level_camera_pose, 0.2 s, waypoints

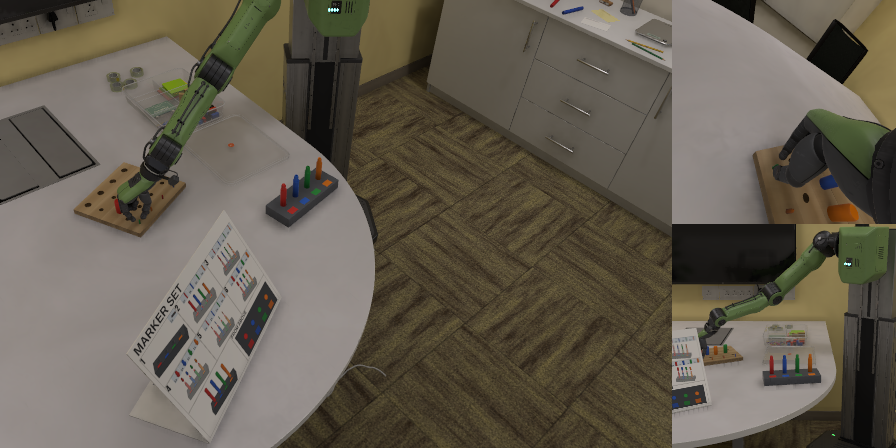R -455 1202 1200, 0 100 0, -91 0 -41, 4, tips 15 33 124, 16 60 126, 6 44 74, -10 40 66. Base. Camera 1247, 6 70 71, 100 -8 0
R386801550500600500409500459004t500500500i500500500m500500500r500500500 B500500500

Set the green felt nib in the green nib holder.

R386803550500600500410500456000t500504500i501494500
